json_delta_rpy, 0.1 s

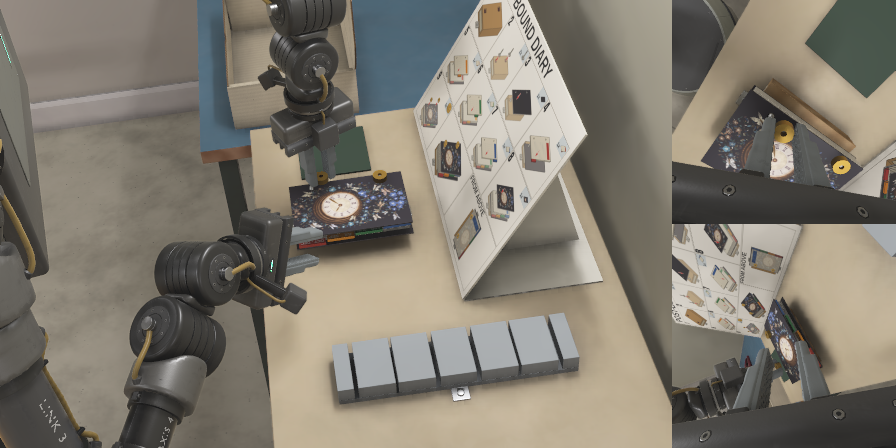R 425 -57 140, 70 50 -52, -35 -40 -85, 25. L 488 148 78, 0 0 -100, 97 26 0, 19. Base. Camera 279 -1019 1100, 14 71 -69, 96 -27 -9

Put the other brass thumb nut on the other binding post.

{"left": {"position": {"x": 0.8, "y": 0.0, "z": 0.4}, "rotation": {"roll": 0.0, "pitch": -0.2, "yaw": 10.9}, "grip": 0.00}}
